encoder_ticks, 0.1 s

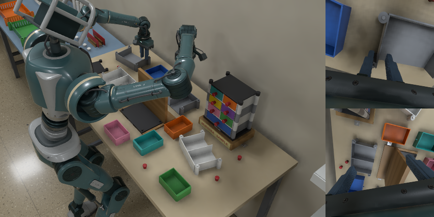R joints 115 42 -102 90 -72 94 -68, 490 -216 257, 0 0 -100, -91 -42 0, 110. L joints 96 27 -120 52 -68 72 29, 609 272 63, 0 0 -100, -16 99 0, 26. Torso joints 402. Base. Camera -299 -1079 1088, 46 59 -66, 80 -60 2
3355,2525,883,3076,1232,3122,1276,110,3140,2355,678,2644,1274,2869,2382,26,402,0,0,2048

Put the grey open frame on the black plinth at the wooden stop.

3355,2526,883,3077,1232,3122,1276,110,3104,2351,679,2632,1266,2835,2378,26,402,0,0,2048
